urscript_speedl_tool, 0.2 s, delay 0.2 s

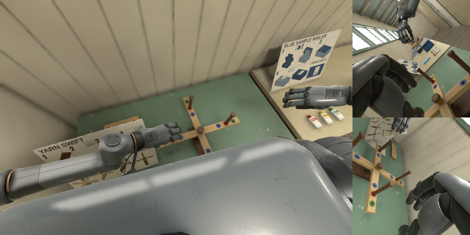R 459 470 281, -12 94 32, -97 -18 16, 38, tips 17 20 123, 26 74 125, 6 74 124, -15 74 121. L -17 535 170, 40 86 32, -85 48 -22, 38, tips 17 -20 124, 26 -74 125, 6 -74 125, -15 -75 121. Base. Head -14 64. Camera 791, 0 90 44, 100 0 0

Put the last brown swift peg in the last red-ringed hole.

speedl(in_tool([0.000, 0.000, 0.000, 0.00, 0.00, 0.00]), a=5) # right
rq_move(154) # right
set_thumb([0.000, 0.000, 0.000]) # right
set_index([0.000, 0.000, 0.000]) # right
set_middle([0.000, 0.000, 0.000]) # right
set_ring([0.000, 0.000, 0.000]) # right
speedl(in_tool([0.044, 0.097, 0.007, 0.10, -0.20, -0.53]), a=5) # left
rq_move(155) # left
set_thumb([0.000, 0.000, 0.000]) # left
set_index([0.000, 0.000, 0.000]) # left
set_middle([0.000, 0.000, 0.000]) # left
set_ring([0.000, 0.000, 0.000]) # left
set_base([0.000, 0.000, 0.00])
set_head([0.00, 0.00])
